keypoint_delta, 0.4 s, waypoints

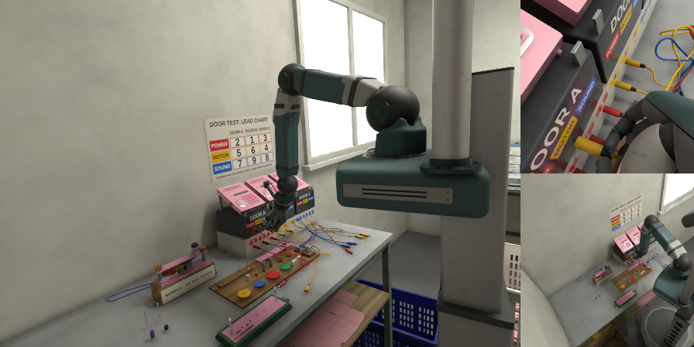R -24 422 1062, -74 67 -1, 52 59 61, 3, tips 17 34 106, 19 60 108, 6 43 74. Camera 527, -2 18 98, 99 10 0

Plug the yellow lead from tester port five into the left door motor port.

R499499501504504500499499494t500501500i500494500m500500501
